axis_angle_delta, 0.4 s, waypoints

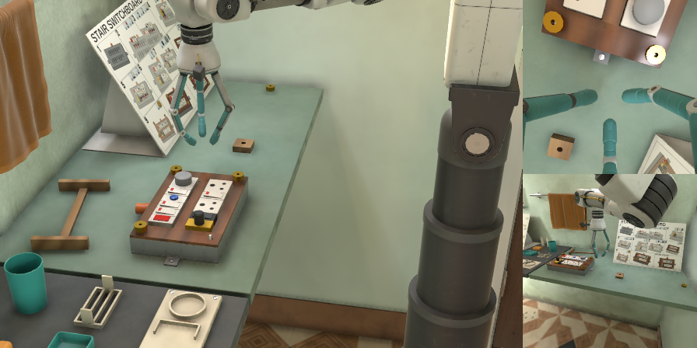R 499 -251 93, 0 -2 -100, 98 -22 0, 31, tips 0 -22 200, 19 11 199, -19 11 199. Base. Camera 88 1057 779, 19 -85 -49, -98 -21 -1

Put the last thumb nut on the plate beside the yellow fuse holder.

position: -1.4 -16.5 -0.3; rotation: -0.09 0.05 1.00 15.5; gripper: 3.2; thumb: 0.0 -0.1 0.0; index: 0.1 0.0 0.0; middle: 0.0 0.0 0.0
base: 0.0 0.0 0.0
